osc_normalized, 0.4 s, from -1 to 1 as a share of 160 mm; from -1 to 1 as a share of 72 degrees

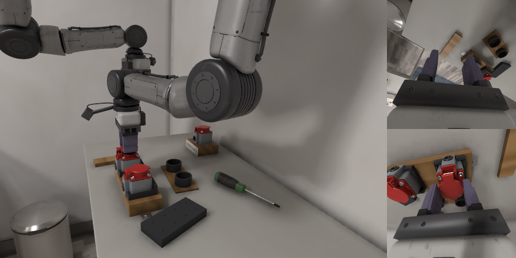R 196 104 116, 0 -1 -100, 71 70 0, 43. L 399 200 244, 0 0 -100, -28 -96 0, 48. Base. Camera -353 -271 372, 91 30 -30, 33 -94 4

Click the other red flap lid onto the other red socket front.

[0.000, -0.003, -0.075, 0.000, 0.000, 0.000, 0.30, 0.000, 0.000, 0.000, 0.000, 0.000, 0.000, -0.03, 0.000, 0.000, 0.000]
